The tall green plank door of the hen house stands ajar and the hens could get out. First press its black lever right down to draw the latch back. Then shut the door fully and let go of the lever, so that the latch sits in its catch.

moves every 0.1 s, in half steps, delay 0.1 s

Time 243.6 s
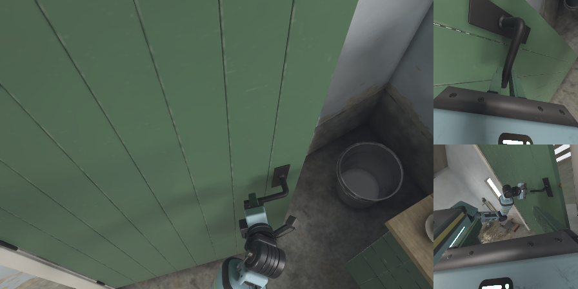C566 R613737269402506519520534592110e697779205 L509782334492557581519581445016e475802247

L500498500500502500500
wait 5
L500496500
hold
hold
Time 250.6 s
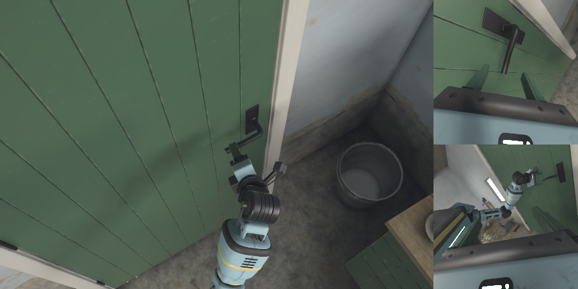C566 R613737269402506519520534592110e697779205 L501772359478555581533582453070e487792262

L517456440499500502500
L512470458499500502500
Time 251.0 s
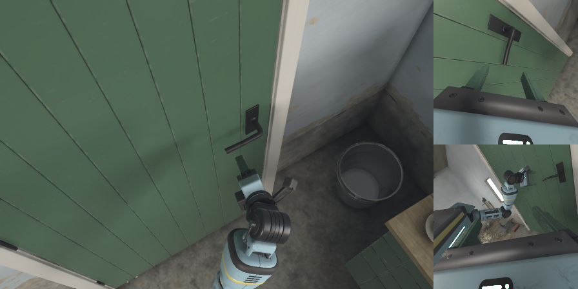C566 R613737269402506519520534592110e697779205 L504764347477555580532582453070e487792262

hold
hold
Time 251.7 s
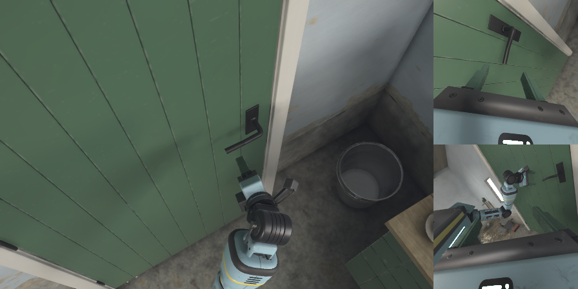C566 R613737269402506519520534592110e697779205 L504763347477555580532582453070e487792262

hold
hold
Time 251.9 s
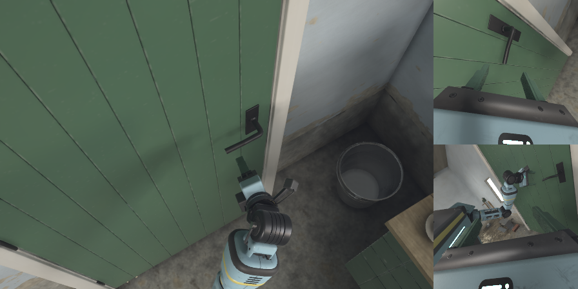C566 R613737269402506519520534592110e697779205 L504763347477555580532582453070e487792262

hold
hold
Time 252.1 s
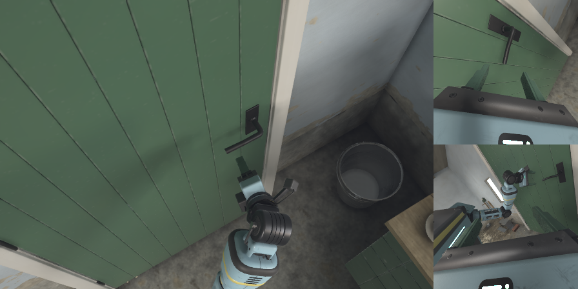C566 R613737269402506519520534592110e697779205 L504763347477555580532582453070e487792262

hold
hold
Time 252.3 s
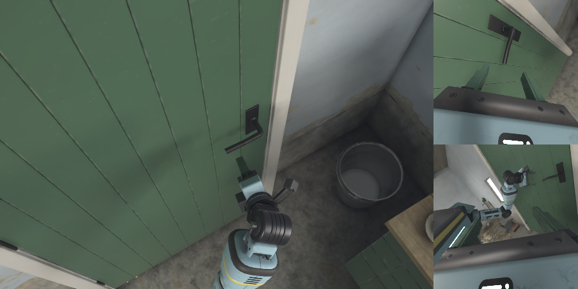C566 R613737269402506519520534592110e697779205 L504763347477555580532582453070e487792262

hold
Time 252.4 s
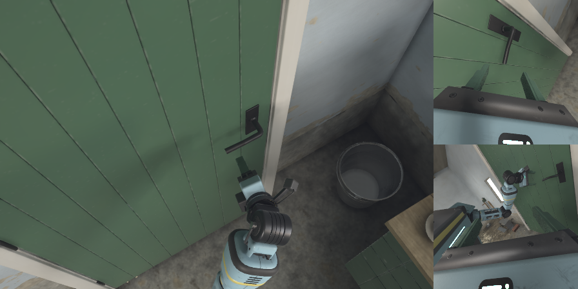C566 R613737269402506519520534592110e697779205 L504764347477555580532582453070e487792262

hold
hold
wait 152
done
